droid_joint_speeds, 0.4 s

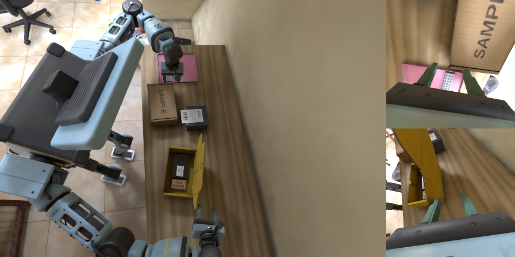R joints 110 28 -57 45 111 -95 -79, 660 -203 160, -9 73 -68, 99 12 1, 46. L joints 135 89 -100 132 93 -92 -30, 354 396 102, 1 -1 -100, -95 -30 -1, 63. Torso joints 359. Base. Camera 501 -232 1022, 3 38 -92, 97 22 12

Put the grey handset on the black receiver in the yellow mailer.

[0.00, 0.00, 0.00, -0.01, 0.00, 0.00, -0.01, 0.58, 0.17, 0.62, -0.08, -0.25, -0.13, -0.18, -0.77, 0.43, 0.000, 0.000, 0.000, 0.000]
